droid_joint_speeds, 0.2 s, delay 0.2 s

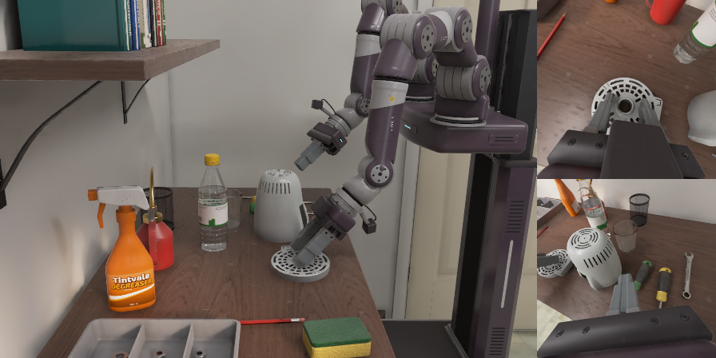R joints -50 45 10 114 28 -41 168, 442 157 904, 69 34 -63, 49 -87 7, 0. L joints 46 46 37 87 -45 -35 12, 459 473 800, 67 11 -74, 18 -98 1, 47. Torso joints 709. Camera 529 1469 1246, 0 -96 -28, -100 0 1

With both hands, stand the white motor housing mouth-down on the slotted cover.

[0.00, 0.00, 0.00, 0.00, 0.00, 0.00, 0.00, 1.00, 0.09, -0.23, -0.10, 0.30, -0.46, 0.03, 0.21, 0.49, 0.000]
